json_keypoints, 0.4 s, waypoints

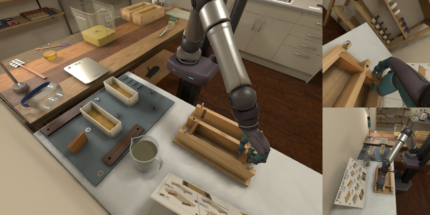R 449 481 89, 23 2 -97, 1 100 2, 24, tips 15 28 125, 24 66 125, 6 66 125, -10 40 66, -21 40 59. Base. Camera 848 344 625, -55 -35 -76, -59 81 5
{"arm": {"points": [420.8, 478.6, 205.8, 448.6, 459.2, 88.7, 449.1, 502.8, 89.7], "thumb": [14.6, 27.5, 124.7], "index": [24.1, 66.4, 125.3], "middle": [6.3, 65.9, 125.0], "ring": [-10.3, 40.4, 66.1], "little": [-21.4, 39.5, 59.2]}, "base": [0.0, 0.0, 0.000]}

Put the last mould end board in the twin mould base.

{"arm": {"points": [428.5, 457.7, 313.6, 452.4, 436.3, 195.9, 457.5, 480.0, 197.2], "thumb": [14.8, 27.3, 124.7], "index": [24.0, 66.6, 125.3], "middle": [6.2, 66.2, 125.0], "ring": [-10.3, 40.4, 66.3], "little": [-21.7, 39.5, 58.6]}}
